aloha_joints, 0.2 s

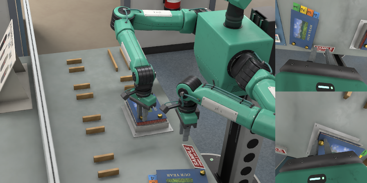R joints 98 4 -102 98 -84 77 63, 477 109 71, 0 1 -100, 49 -87 -1, 19. L joints 120 79 -110 133 100 -93 -132, 394 358 160, 0 0 -100, -8 -100 0, 30. Torso joints 625. Base. Camera 924 1451 1170, -25 -79 -57, -96 28 3
[2.093, 1.384, -1.919, 2.326, 1.749, -1.628, -2.295, 0.27, 1.708, 0.071, -1.775, 1.704, -1.459, 1.349, 1.097, 0.17, 0.625, 0.000, 0.000, 0.000]

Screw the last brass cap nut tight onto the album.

[2.094, 1.384, -1.919, 2.326, 1.750, -1.628, -2.295, 0.27, 1.720, 0.067, -1.792, 1.703, -1.446, 1.338, 1.610, 0.00, 0.625, 0.000, 0.000, 0.000]
